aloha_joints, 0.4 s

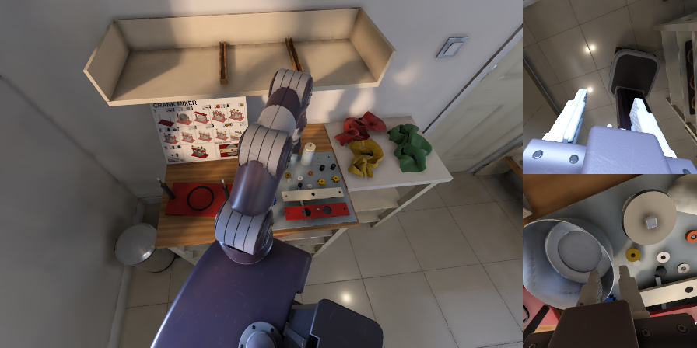R joints 88 50 21 83 13 29 -31, 102 -611 127, 11 5 -99, -93 -36 -12, 26. L joints 17 -8 28 135 0 24 -17, 260 249 293, 0 0 -100, 0 -100 0, 60. Torso joints 833. Base. Head -67 58. Camera -32 -65 894, 21 -48 -85, -92 -40 0
[0.298, -0.135, 0.497, 2.360, 0.002, 0.421, -0.300, 0.64, 1.530, 0.870, 0.362, 1.457, 0.233, 0.506, -0.532, 0.27, 0.833, 0.000, 0.000, 0.000, -1.161, 1.013]

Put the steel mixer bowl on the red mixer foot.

[0.297, -0.135, 0.497, 2.360, 0.002, 0.421, -0.298, 0.64, 1.530, 0.940, 0.369, 1.406, 0.244, 0.481, -0.546, 0.27, 0.833, 0.000, 0.000, 0.001, -1.159, 1.012]
